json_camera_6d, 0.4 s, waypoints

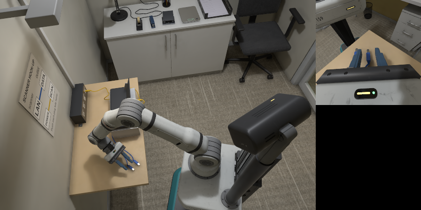R -158 316 1247, 70 69 18, -59 70 -42, 36. Base. Camera 1246, -7 -56 -83
{"arm": {"position": [-0.158, 0.316, 1.247], "rotation": [0.412, -0.189, -0.892, -0.585, 0.695, -0.417], "gripper": 0.036}, "base": [0.000, 0.000, 0.000]}

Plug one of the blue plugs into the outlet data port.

{"arm": {"position": [-0.152, 0.335, 1.277], "rotation": [0.414, -0.193, -0.890, -0.589, 0.688, -0.423], "gripper": 0.024}, "base": [0.000, 0.000, 0.000]}
